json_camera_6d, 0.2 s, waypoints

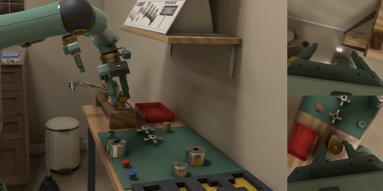R -77 7 1100, 24 97 6, -55 19 -82, 56. L -290 -131 1492, 29 90 34, 29 25 -92, 110. Base. Camera 385, 4 -97 -25
{"right": {"position": [-0.077, 0.007, 1.100], "rotation": [0.800, -0.168, -0.576, -0.548, 0.187, -0.815], "gripper": 0.056}, "left": {"position": [-0.290, -0.131, 1.492], "rotation": [0.912, -0.363, 0.192, 0.295, 0.252, -0.922], "gripper": 0.110}, "base": [0.000, 0.000, 0.000]}

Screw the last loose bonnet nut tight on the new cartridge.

{"right": {"position": [-0.077, 0.008, 1.100], "rotation": [0.944, -0.259, -0.203, -0.139, 0.247, -0.959], "gripper": 0.056}, "left": {"position": [-0.290, -0.131, 1.491], "rotation": [0.912, -0.363, 0.192, 0.295, 0.253, -0.921], "gripper": 0.110}, "base": [0.000, 0.000, 0.000]}
